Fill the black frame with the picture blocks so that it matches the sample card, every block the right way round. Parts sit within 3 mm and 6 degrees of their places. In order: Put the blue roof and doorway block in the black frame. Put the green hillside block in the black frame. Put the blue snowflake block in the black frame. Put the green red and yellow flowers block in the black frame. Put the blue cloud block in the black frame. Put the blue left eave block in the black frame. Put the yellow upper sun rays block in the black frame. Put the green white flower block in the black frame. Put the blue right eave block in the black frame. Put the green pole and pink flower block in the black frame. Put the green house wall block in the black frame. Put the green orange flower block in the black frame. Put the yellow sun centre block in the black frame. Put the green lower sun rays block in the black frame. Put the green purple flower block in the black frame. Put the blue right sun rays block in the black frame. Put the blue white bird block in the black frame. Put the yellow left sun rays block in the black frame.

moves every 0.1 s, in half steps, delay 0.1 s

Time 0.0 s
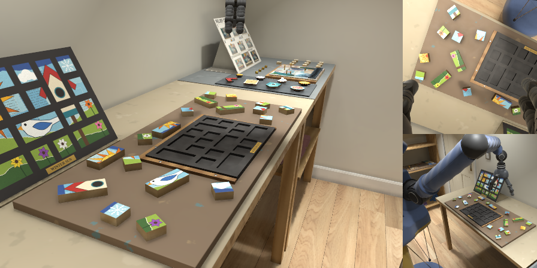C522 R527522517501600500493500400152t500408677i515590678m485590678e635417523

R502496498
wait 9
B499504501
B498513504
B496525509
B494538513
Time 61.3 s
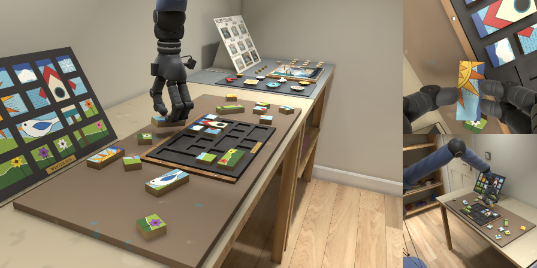C522 R483581477499600502553502415027t500474658i515522659m485525661e577433458

R512494479502588504500m500493497
R514494477500588504500
R516496477500588504500i500499500
R514496477500586506500t500505498m500492497e522538524
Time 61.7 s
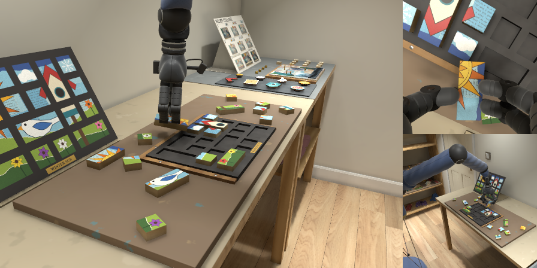C522 R486580472497600504483504402026t500474658i515520659m485525661e587443466

R514496479500588506500e520536523
R514494479498588506500e522542524
R514496479499588508500e520542523
R514498479497588508500e520540521
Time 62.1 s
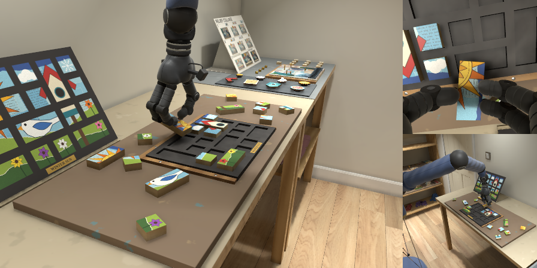C522 R488580468495600507427501432026t500474658i515520659m485525661e592450471

R514496477497588508500
R514496477497586508500
R514496479497586510500
R514496479497584510500
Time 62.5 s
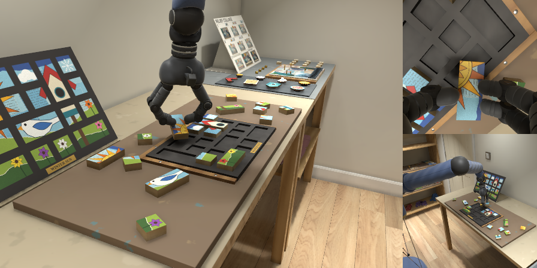C522 R491580464493599509401494489026t500474659i515520659m485525661e597458475

R512498479497580508500e502512504
R511500481496568506500e496484494
R509498485498548506500e496486494
R507498491498526504500
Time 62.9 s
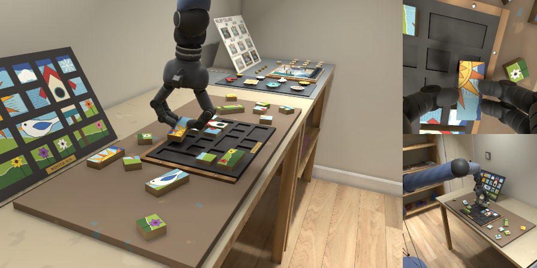C522 R492581460492599511408488537026t500474659i515520659m485525661e598457475

hold
R502496500500502500500
hold
hold
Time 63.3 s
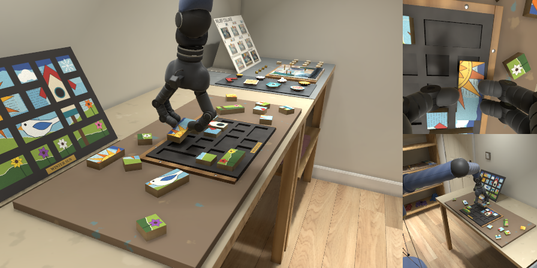C522 R493581460492599511410488541026t500474659i515520659m485525661e598457475

R504496498498500504500
R504496500495498508500
R504496500493496511500e539520513
R504498498491496513500e537498505
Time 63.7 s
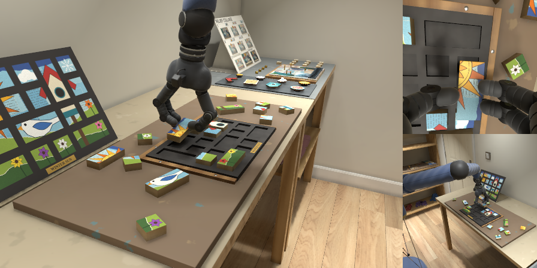C522 R493581460487599508410485540026t500474659i515520659m485525661e604460477

R504496498491496513500e540486503
R506496498491496513500
R506498498493498511500
R504510498
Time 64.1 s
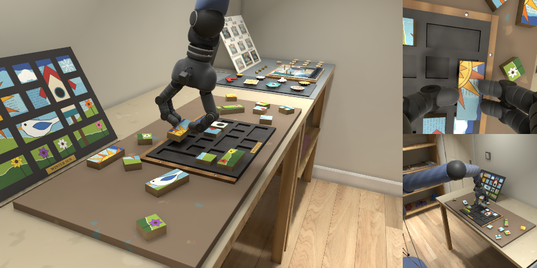C522 R493581460479598502410480539026t500474659i515520659m485525661e610458477

R502520498498500502500
R502522498
R502514498
R504504496
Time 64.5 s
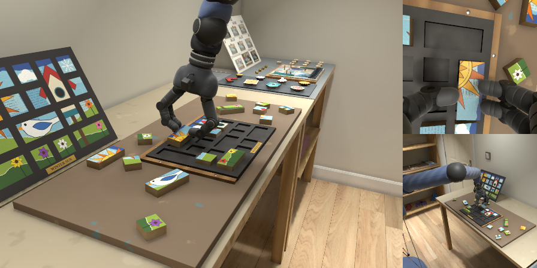C522 R493585460478598501410479539026t500474659i515520659m485525661e612460478

R504498494
R504498496494500500500
R502502500488500501500
R498504504485500493500
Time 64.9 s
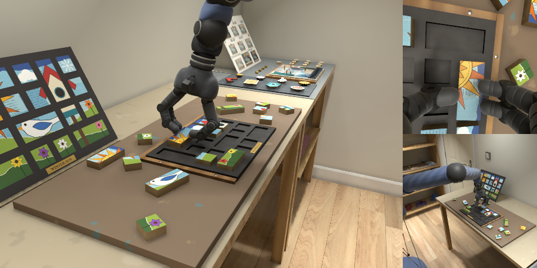C522 R494586459478597498411480540026t500474658i515520659m485526661e612461478

R496504504489500483500e467566513
R498504502493500485500
Re487540507
hold
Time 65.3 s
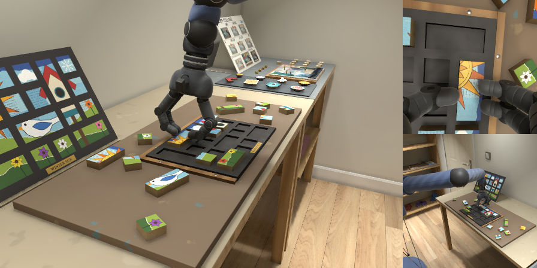C522 R493588460486599490409491541026t500474658i515520659m485525661e609469480

hold
hold
Rt500504499i500499500m500491496
Rt500502499m500495498
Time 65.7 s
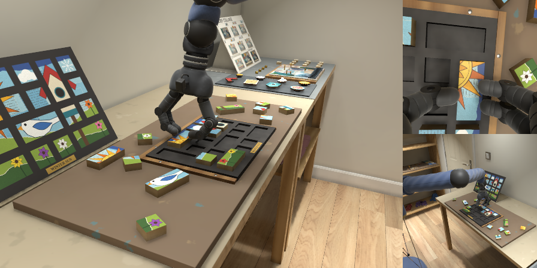C522 R493588460486599491409491541026t500474658i515520659m485525661e609470480

R502494498t500501500i500501500m500499500
Rt500499500i500502500m500502500
R502492498t500497500i500504500m500503500
R502486498t500495500i500505500m500505500
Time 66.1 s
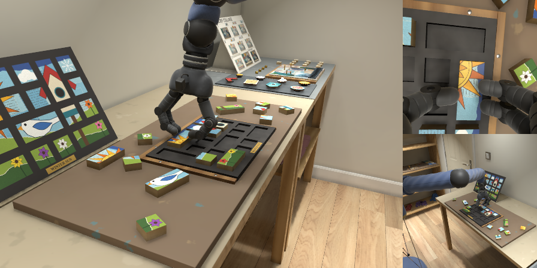C522 R493587460486599491409491541028t500473659i515521659m485526661e609470480

R502476498i500507501
R496474500502496500500i500506501m500502499
R482480501504488498500i500505501e474528502
R474492502504482498500e466548505
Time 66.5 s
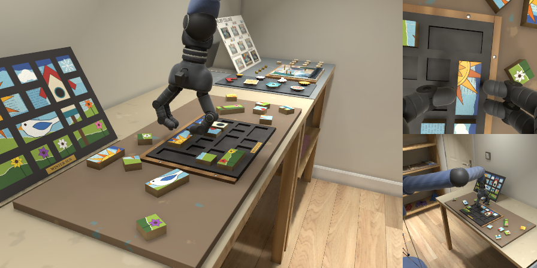C522 R491583460487599492408491537037t500469659i515528660m485530661e607470480

R476498502504482498500e468538503
R482498501504486498500e468508497
R484494499506486498500
R482496497506486498500
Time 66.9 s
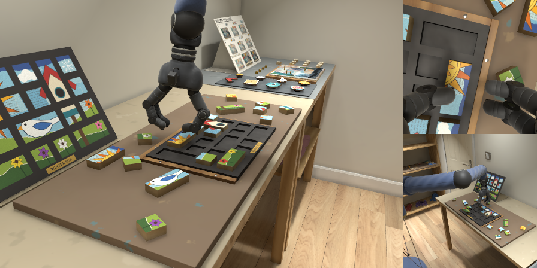C522 R487583461490599493404492526038t500469659i515529660m485530660e600472479

R480496498504486498500e456450479
R482498499504486498500e458450477
R482496501504486500500e460454477
R480498500504484500500e454454474
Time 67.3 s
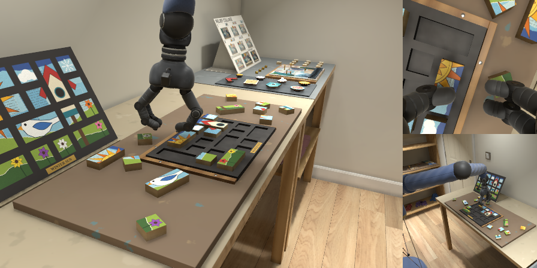C522 R483583461493600495402494517038t500469659i515529660m485530660e593463476

R470500500504476498500e431438459
R458504501506470496500e409434445
R452506502508466493500e403450443
R456510501506468494500e416478454
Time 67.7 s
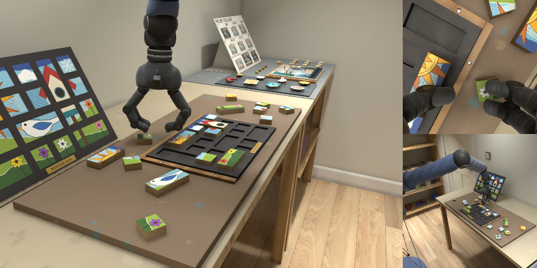C522 R474585462497600498400497495038t500469659i515529660m485530660e575447464

R464516503504474496500e429494463
R478520502502482498500
R492518501
R500512500502498502500
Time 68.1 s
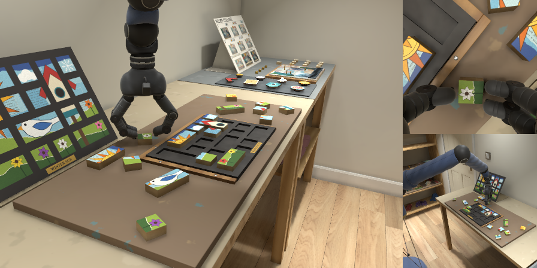C522 R468589463501600499402501481038t500469659i515529660m485530660e565446458

hold
hold
hold
hold
R502494498
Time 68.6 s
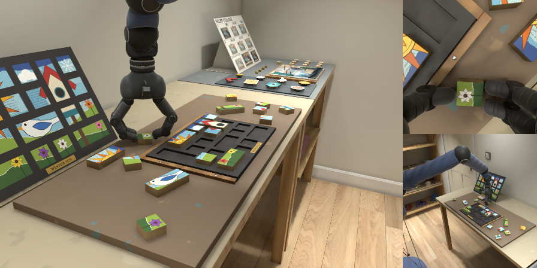C522 R468590463500600500402500481038t500469659i515529660m485530660e564446458

hold
hold
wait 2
Rt500506500i500496500m500495500
Ri500495500
